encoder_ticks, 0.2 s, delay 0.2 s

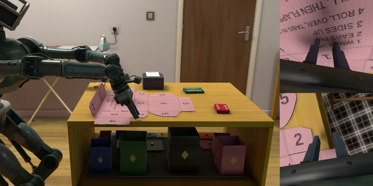R joints 99 25 -110 52 -86 56 -153, 712 -228 32, 47 2 -88, 5 -100 1, 30. L joints 86 13 -84 64 -106 70 24, 639 24 18, 38 -19 -90, 47 88 1, 30. Torso joints 277. Base. Camera 830 -1386 483, -8 95 -29, 100 9 0
3172,2328,794,2645,1064,2690,305,30,3027,2201,1090,2777,844,2840,2321,30,277,0,0,2048

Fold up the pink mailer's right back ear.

3144,2294,792,2611,1056,2673,314,30,3012,2193,1081,2758,846,2838,2306,30,276,0,0,2048
